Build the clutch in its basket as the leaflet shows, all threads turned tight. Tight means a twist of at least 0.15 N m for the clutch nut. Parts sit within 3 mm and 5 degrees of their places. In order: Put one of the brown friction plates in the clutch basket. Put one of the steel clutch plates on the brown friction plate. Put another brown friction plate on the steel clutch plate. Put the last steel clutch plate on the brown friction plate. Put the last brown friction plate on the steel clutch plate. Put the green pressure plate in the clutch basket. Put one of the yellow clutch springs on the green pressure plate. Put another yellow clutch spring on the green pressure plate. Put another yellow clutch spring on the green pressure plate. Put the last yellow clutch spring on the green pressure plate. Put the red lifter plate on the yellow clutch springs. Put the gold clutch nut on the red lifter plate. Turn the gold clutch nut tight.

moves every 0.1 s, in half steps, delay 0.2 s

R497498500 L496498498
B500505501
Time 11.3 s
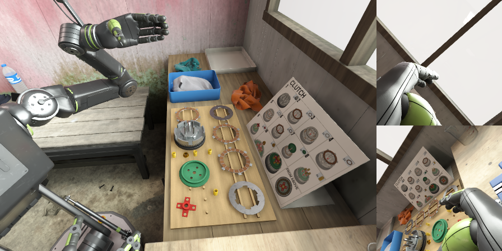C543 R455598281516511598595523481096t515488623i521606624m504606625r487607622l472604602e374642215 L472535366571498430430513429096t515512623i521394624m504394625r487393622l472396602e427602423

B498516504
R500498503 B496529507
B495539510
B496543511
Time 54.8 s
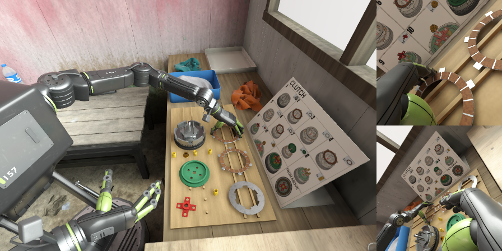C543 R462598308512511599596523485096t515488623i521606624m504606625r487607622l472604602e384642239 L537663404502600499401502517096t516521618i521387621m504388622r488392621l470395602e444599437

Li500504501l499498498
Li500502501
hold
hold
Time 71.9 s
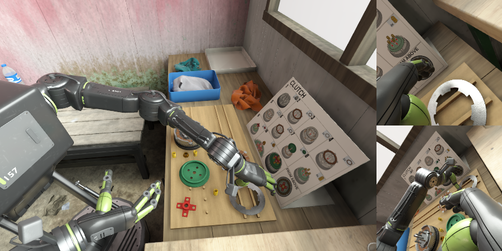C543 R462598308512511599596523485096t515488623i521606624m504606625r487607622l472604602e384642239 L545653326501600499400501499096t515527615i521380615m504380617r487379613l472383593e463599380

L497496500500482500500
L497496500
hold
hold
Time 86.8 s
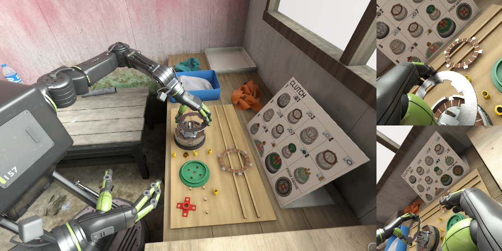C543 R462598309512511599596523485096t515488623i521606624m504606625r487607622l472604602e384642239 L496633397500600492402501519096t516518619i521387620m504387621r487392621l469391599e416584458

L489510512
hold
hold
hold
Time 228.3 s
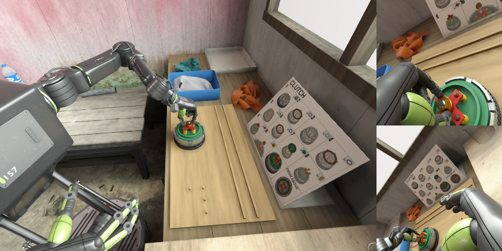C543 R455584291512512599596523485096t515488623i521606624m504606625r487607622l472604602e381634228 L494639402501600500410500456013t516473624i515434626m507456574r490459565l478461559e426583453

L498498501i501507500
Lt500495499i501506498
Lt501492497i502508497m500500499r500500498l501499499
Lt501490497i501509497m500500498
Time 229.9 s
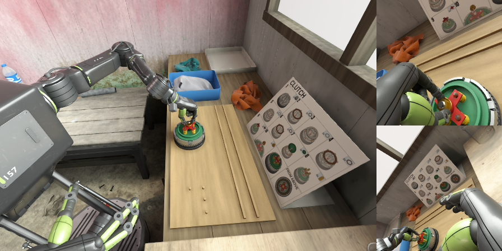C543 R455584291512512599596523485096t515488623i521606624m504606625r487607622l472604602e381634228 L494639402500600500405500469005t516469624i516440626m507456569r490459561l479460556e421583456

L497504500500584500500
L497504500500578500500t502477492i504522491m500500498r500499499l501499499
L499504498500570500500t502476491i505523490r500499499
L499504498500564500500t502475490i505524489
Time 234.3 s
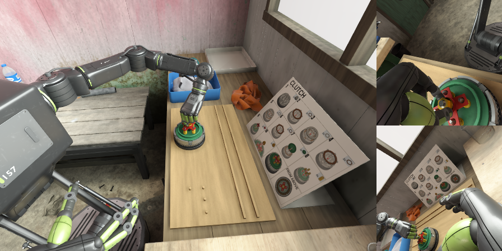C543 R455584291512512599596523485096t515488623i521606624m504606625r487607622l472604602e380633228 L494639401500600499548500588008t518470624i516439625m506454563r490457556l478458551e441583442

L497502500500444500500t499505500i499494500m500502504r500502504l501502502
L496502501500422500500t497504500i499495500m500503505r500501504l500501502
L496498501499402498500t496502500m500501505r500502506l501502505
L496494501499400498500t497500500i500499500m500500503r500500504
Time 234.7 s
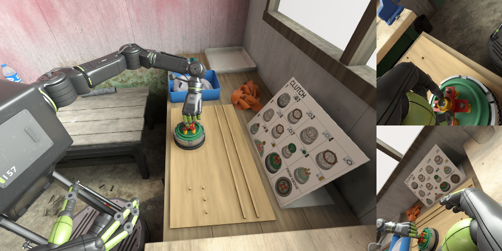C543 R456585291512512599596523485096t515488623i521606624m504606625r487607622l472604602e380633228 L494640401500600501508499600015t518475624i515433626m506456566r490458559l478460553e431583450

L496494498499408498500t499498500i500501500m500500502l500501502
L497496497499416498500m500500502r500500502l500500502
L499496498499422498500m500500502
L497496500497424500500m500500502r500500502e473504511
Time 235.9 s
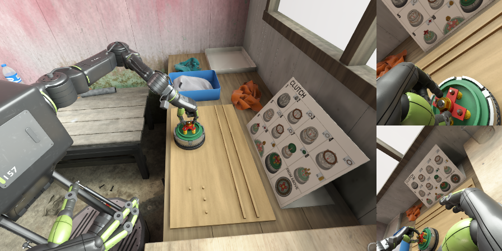C543 R455584291512512599596523485096t515488623i521606624m504606625r487607622l472604602e381633228 L493640402500600499404499471013t515473624i515433626m506457573r490460566l478461559e422584455

L497498500500388500500
L497498500500410500500
L496498498501454502500
hold
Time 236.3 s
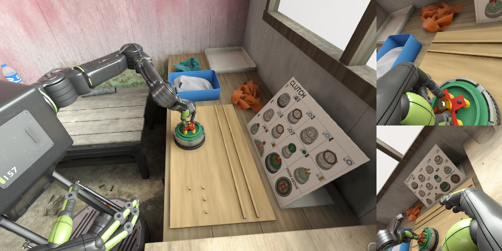C543 R456585291512512599596523485096t515488623i521606624m504606625r487607622l472604602e381634228 L494639402501600499452500412013t515473624i515433626m507456575r490460566l478461559e439583444

hold
hold
hold
Lt500496500i500505500
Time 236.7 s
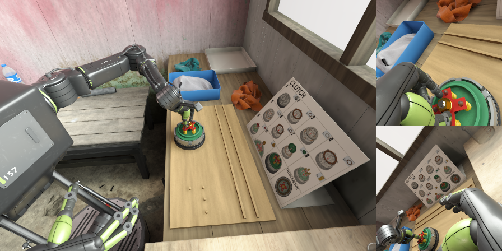C543 R455584291512512599596523485096t515488623i521606624m504606625r487607622l472604602e381634228 L493639402501600500457500410013t515473624i515433626m507456575r490460566l478461559e441583442

L499496498t500495500
Li500506500
Lt500501500i501506500
Lt500499499i500502499
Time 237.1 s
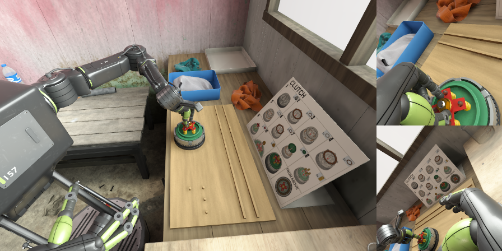C543 R455584291512512599596523485096t515488623i521606624m504606625r487607622l472604602e381634228 L494639402500600500457500410008t515470625i515437626m507456575r490460566l478461559e441583442

Lt500492498i501508497m500500498r500500499
L496498498t500491498i501508497r500500498l501500499
Lt500490498i501509498m500500497l501500498
Lt501490498i502510498m500500497r500500498
Li502511497r500500498l500500498
Lt501489497i502513496m500500498
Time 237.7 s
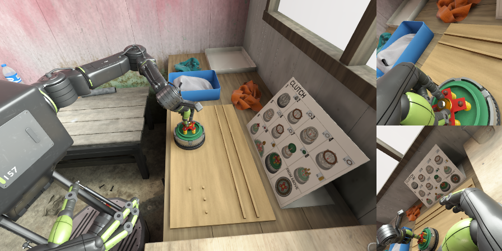C543 R455584291512512599596523485096t515488623i521606624m504606625r487607622l472604602e381634228 L494639402500600500457500410006t515469624i515439626m507456572r490460564l479461558e441583442

Lt501487496i502514495r499499498
hold
L496498498t501485495i503515494m500500499l500499499
Lt501484495i503516494r500500499
Lt501483494i503518493m500500498
L497498500
Lt501481493i502520492r500500499l501500499
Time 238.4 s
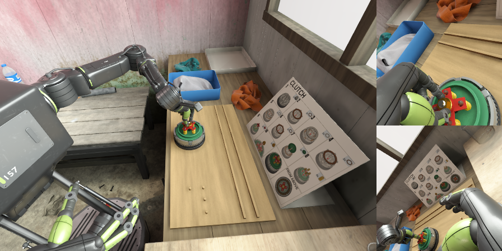C543 R455584291512512599596523485096t515488623i521606624m504606625r487607622l472604602e381634228 L493639402500600500457500410005t516468624i517439625m507456568r490459561l478460555e441583442

L497498500500506500500
L497498500500514500500t501479493i503522491m500500499r500499499e491494508
L496498498500536500500t502478492i504523491l500500499
L497502500500566500500
L497502500500574500500t501477491i505525489m500500499r500500499
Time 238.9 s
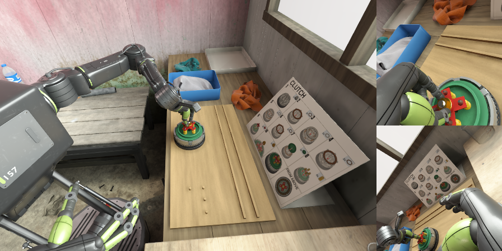C543 R455584291512512599596523485096t515488623i521606624m504606625r487607622l472604602e381633228 L493639402500600500439500421005t517467624i515439625m507456567r490458560l479460554e438582445

L497502497500564500500t499476490i505526488
L499502496500552500500t496475490i505527488r500500499l500500499
L499502496500544500500t496475490i506528487m500500499
L499502496500536500500t496473489i506529486r500499499
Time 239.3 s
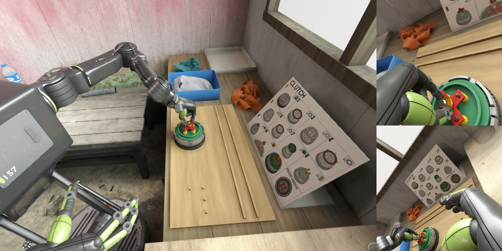C543 R455584291512512599596523485096t515488623i521606624m504606625r487607622l472604602e381634228 L493639402500600500412500452004t521467624i515439625m507456567r490459559l478460554e427583453

L499502496500532500500t495472488i506530485m500500499
L499502496500524500500
Lt495470487i507532484m500500499r500500499l501499499
Lt495469486i507533483
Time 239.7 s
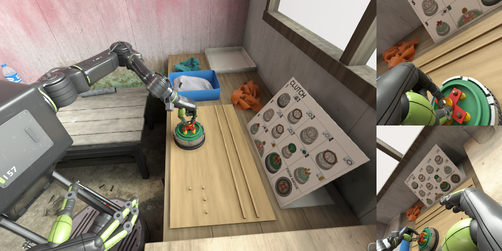C543 R455584291512512599596523485096t515488623i521606624m504606625r487607622l472604602e381633228 L493639402500600500404501473004t521467624i515440625m507456566r490458558l478460553e422583456

Lt494468485i507534482m500500499
hold
L496502495500508500500t494467484i507536480m500500499r500499499
L498502494500520500500t494466483l500500499
L499502496498530501500t494465483i507537479m500499499
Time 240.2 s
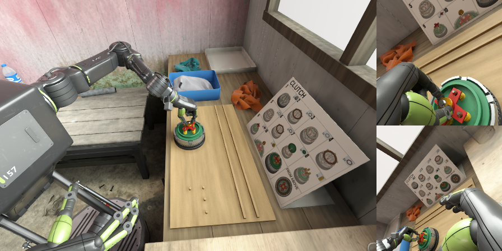C543 R455584291512512599596523485096t515488623i521606624m504606625r487607622l472604602e381633228 L493639402501600500403501476004t521466624i515439625m507456565r490458558l479459552e421583456

L497502497498532501500t494464482i508538478m500499499r499500499
L498502494500532500500
L498502494500532500500
L498502494500526500500
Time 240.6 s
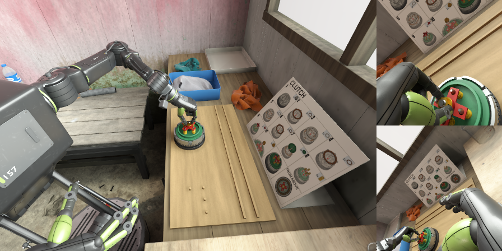C543 R455584291512512599596523485096t515488623i521606624m504606625r487607622l472604602e381633228 L494639402501600500400501497004t521466624i515439625m507455564r490457557l478459551e417584458

Lt492465482m500500499
hold
hold
L498502494498484501500t496481493i504521491
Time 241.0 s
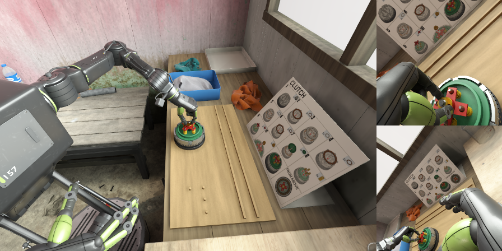C543 R455584291512512599596523485096t515488623i521606624m504606625r487607622l472604602e381634228 L494639402501600500400501508004t522466624i515439625m507455563r489457556l478459551e415584459

L498502494498464501500t501500500i500501500m500500501
L498502494498456501500t501502500i500498500
L498500494498456501500t501504500i500496500
L499500496500462500500t499510500i500490500m500500502r500501502l500501502
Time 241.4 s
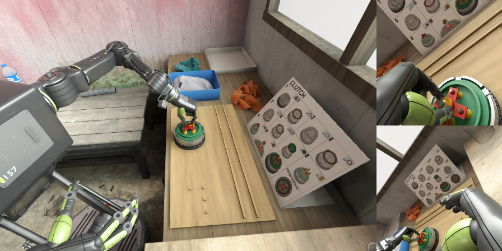C543 R455584291512512599596523485096t515488623i521606624m504606625r487607622l472604602e381634228 L493639402501600500401501486007t522468624i515437626m507455563r489457556l478459551e419584457

L499500498500470500500t495511500i500490499m500503504r500502504l500501504
L497498500500480500500t494510500m499501504r500501503l500501503
L496494498501488502500t494509501i500499500m499500506r501503504l501501505
L497484500500494500500t497502500m499500506r500501505l501501504
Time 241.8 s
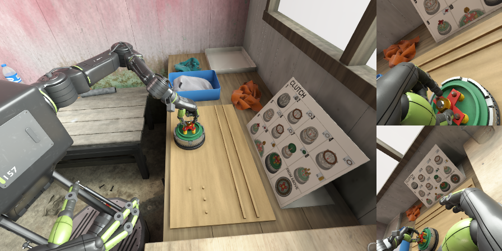C543 R455584291512512599596523485096t515488623i521606624m504606625r487607622l472604602e381633228 L494640401500600500407500464020t518477624i515427625m507457567r490459560l478460554e424584454

L499472498500498500500t499499500m500500506l501501504
L497452500t500497500m500501503r500499503
L497438497m500500502r500500502
L499456498l500500501
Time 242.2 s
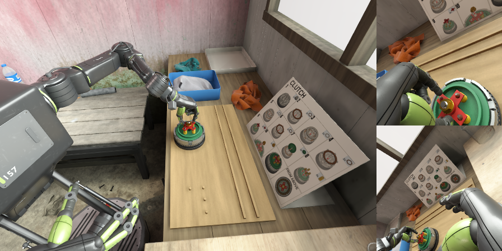C543 R455584291512512599596523485096t515488623i521606624m504606625r487607622l472604602e381633228 L493634401500600500408500461021t515479624i515428626m506457573r490460565l479461559e425583454

Re500502500 L499482498r500500501e500490500
L497496500
hold
hold
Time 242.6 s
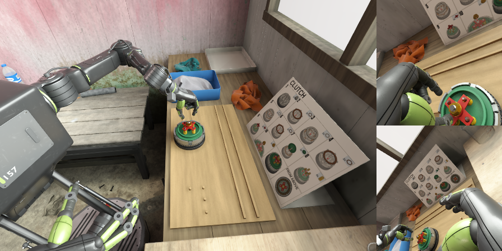C543 R455584291512512599596523485096t515488623i521606624m504606625r487607622l472604602e381634228 L493629401500600500408500462020t515478624i515428626m506457574r490460566l478461560e425581454

L497472500t500506500i500494500
L497442500t500518500i500483500
L497422497
L497414497
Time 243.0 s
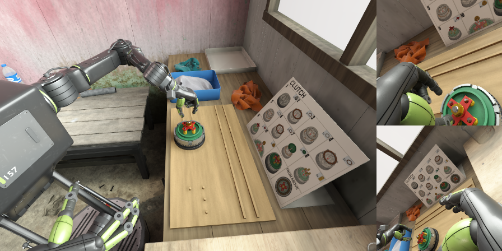C543 R455584291512512599596523485096t515488623i521606624m504606625r487607622l472604602e381634228 L493623402500600500408500461029t515483624i515422626m506457574r490460566l478461560e425580454

L496424498
L497444500
L497468500i500499500
hold
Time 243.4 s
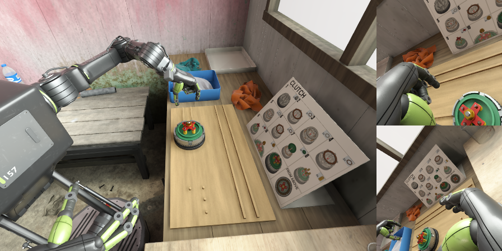C543 R455584291512512599596523485096t515488623i521606624m504606625r487607622l472604602e381634228 L493607401500600500408500462047t515496624i515411626m506457574r490460566l478461560e427578453

hold
hold
hold
hold
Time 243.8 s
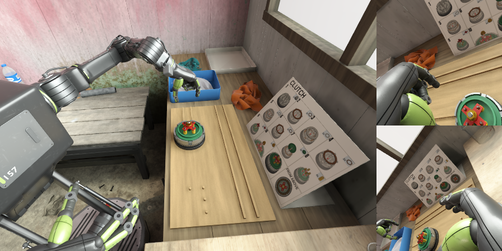C543 R455584291512512599596523485096t515488623i521606624m504606625r487607622l472604602e381634228 L493606401500600500408500462047t515496624i515411626m506457574r490460566l478461560e427577453

hold
hold
hold
hold
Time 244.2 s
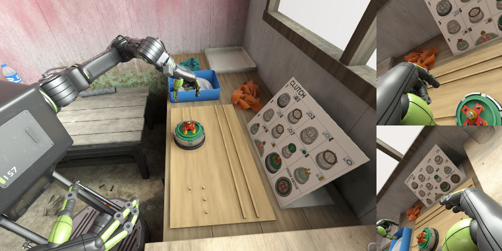C543 R455584291512512599596523485096t515488623i521606624m504606625r487607622l472604602e381634228 L493606401500600500408500462047t515496624i515411626m506457574r490460566l478461560e427577453

hold
hold
hold
hold
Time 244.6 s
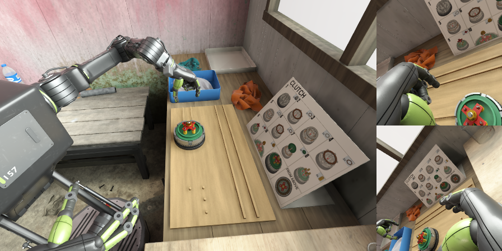C543 R455584291512512599596523485096t515488623i521606624m504606625r487607622l472604602e381634228 L493606401500600500408500462047t515496624i515411626m506457574r490460566l478461560e427577453

done
